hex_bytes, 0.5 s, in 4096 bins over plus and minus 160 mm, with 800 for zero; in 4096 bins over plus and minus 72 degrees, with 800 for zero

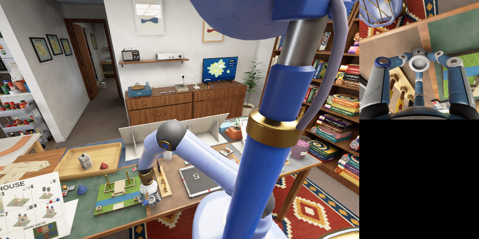R -169 769 515, 2 100 0, -89 1 46, 38, tips 0 -27 147, 24 14 146, -23 14 146. Base. Camera 801, -1 47 88, 100 2 0

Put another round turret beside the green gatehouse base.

7FE7FE804800800800A8380073082A8CD88883974A86982C800800800
